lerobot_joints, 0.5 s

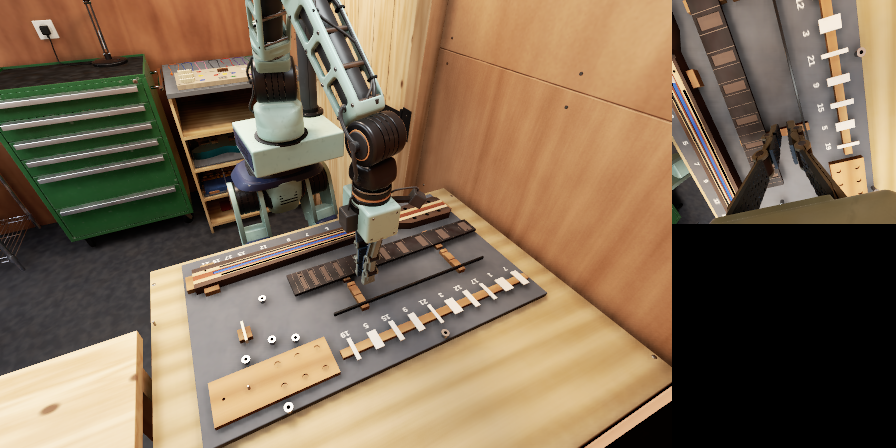R joints 17 35 21 106 -17 43 -74, 510 -9 73, 0 0 -100, 100 -5 0, 13. Torso joints 397. Base. Camera 879 -261 561, -69 35 -64, 46 89 -1
{"j1.pos": 17.4, "j2.pos": 34.8, "j3.pos": 20.8, "j4.pos": 105.7, "j5.pos": -17.2, "j6.pos": 42.8, "j7.pos": -74.1, "grip.pos": 9, "t1.pos": 397.1, "forward.pos": 0.0, "left.pos": 0.0, "turn_left.pos": 0.0}

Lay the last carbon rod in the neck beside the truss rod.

{"j1.pos": 12.5, "j2.pos": 40.9, "j3.pos": 19.8, "j4.pos": 98.0, "j5.pos": -18.5, "j6.pos": 44.0, "j7.pos": -70.7, "grip.pos": 9, "t1.pos": 397.2, "forward.pos": 0.1, "left.pos": -0.1, "turn_left.pos": 0.0}
